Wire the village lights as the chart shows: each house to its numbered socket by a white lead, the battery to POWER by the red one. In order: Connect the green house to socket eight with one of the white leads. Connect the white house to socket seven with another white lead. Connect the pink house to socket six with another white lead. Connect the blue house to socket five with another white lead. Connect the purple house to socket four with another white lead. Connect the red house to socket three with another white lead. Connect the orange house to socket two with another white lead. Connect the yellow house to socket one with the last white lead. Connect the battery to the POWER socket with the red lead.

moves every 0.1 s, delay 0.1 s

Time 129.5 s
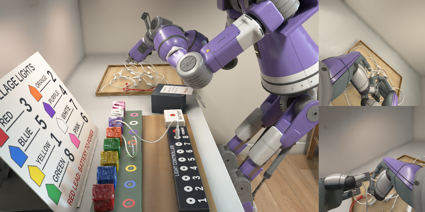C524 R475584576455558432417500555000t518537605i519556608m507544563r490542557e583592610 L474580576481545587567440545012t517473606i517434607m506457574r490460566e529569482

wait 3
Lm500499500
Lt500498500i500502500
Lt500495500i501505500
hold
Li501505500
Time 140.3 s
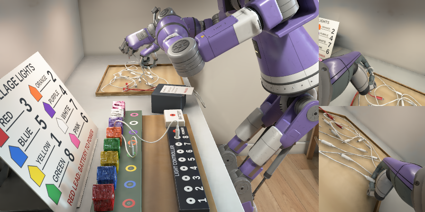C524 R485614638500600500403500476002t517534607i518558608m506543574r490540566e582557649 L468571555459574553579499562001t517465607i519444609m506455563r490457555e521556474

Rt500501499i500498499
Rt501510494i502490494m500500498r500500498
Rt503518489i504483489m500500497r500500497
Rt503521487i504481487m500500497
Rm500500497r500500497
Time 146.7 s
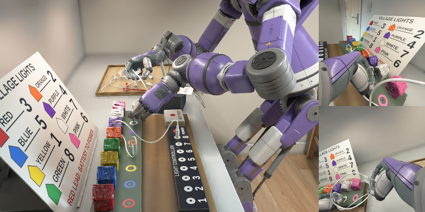C524 R479583501484557420402500519000t517537605i519556608m506545563r489543556e547586595 L479598459434573518530503595001t517465607i519444609m506455563r490457555e566552418

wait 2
L500504500
L501507500
L501509500e499501501
L500509501e498501501
L501508501
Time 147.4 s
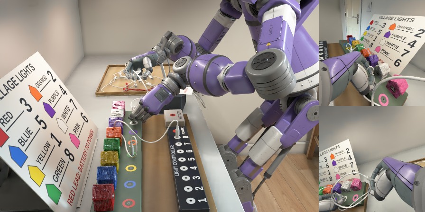C524 R479583501484557420402500519000t517537605i519556608m506545563r489543556e547586595 L479599459434573518530503595001t518465607i519444609m506455563r490457555e566552419

L501508500
L501508500
L501508501
L501508501
L500508501501500499500
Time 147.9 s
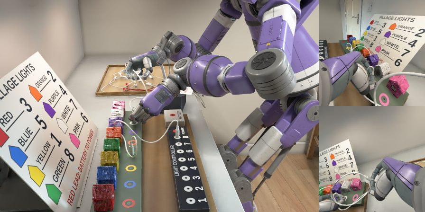C524 R479583501484557420402500519000t517537605i519556608m506545563r489543556e547586595 L479600459434573518530503595001t519465607i519444608m506455563r490457555e566553419

L500507501
hold
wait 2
L500502500t501480487i504518487m500500501r500500501
L500500500t500490494i502507494m500501505r500501505
Lt498502499i499494499m500499507r500502508
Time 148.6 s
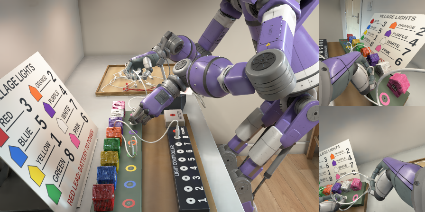C524 R479583501484557420402500519000t517537605i519556608m506545563r489543556e547586595 L479601459434573518530503595001t519466607i519444608m506455563r490457555e566553419

L501499500t498507501i498489499m500501509r500501507
L507491497t498509502i498488500m500501508r500501506
L515481495t499508502i499492501m500502505r500501504
L521464494t500502499i500498500m500500502
L522453499503500500500
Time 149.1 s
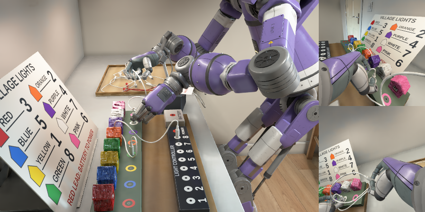C524 R479583501484557420402500519000t517537605i519556608m506545563r489543556e547586595 L482597458434573519530502595014t517473608i517433607m506457574r490459565e568550417

L515452516512504499500i500501500
L505462534522507497500e499478493
L499469546528509496500
L496474550530510496500
L494479553530511496500
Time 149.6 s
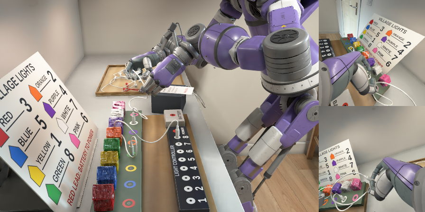C524 R479583501484557420402500519000t517537605i519556608m506545563r489543556e547586595 L488576469439567542536477590013t518473606i517433608m506456574r490460566e570539412

L491484552528510496500
L485497547519507497500
L481510539509503499500
L486511523503501500500
L495505509
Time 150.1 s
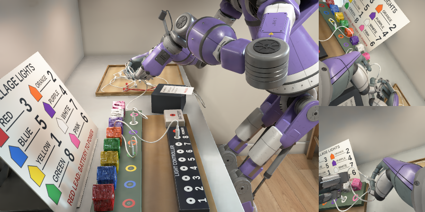C524 R479583501484558420402500519000t517537605i519556608m506545563r489543556e547586595 L482572496450548571545444570013t518473606i517433608m506456574r490460566e559549420

hold
hold
hold
hold
hold
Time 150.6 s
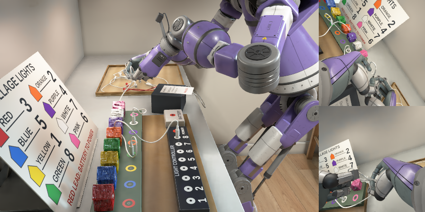C524 R479583501484557420402500519000t517537605i519556608m506545563r489543556e547586595 L482572497450548572545444569013t518473606i517433608m506456574r490460566e559549420

hold
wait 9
L495511507500498503500e495508506
Re498498502 L490522514501497505500
L490522514
L494513509
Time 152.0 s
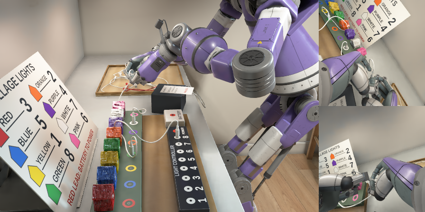C524 R479583501484557420402500519000t517537605i519556608m506545563r489543556e546586595 L479578500446545571546445570013t518473606i517433608m506456574r490460566e557552422

L497506504
hold
hold
Lt500498500i500503500
Lt500496500i500505500
Lt500496500
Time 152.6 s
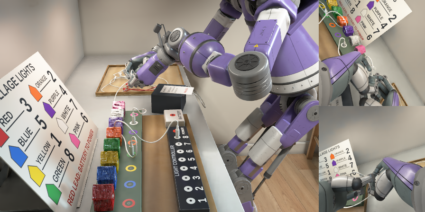C524 R479583501484557420402500519000t517537605i519556608m506545563r489543556e546585596 L478580502446545571546445570010t518471606i518435608m507456574r490460566e556555424

Lt500497500i501505500
Lt500498500i501505500
Lt500498500i501505500
Lt500498500i500505500
Lt500497500i500505500
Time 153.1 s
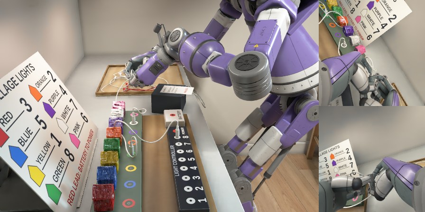C524 R479583501484557420402500519000t517537605i519556608m506545563r489543556e546585596 L478580502446545571546445570003t518468606i519442608m507456574r490460566e556555424

Lt500499500i500505500
Lt501497498i501504498
Lt501487493i502512492m500500497r500500497
Lt502479488i504518487
Lt502478487i503520485m500500497r500500497
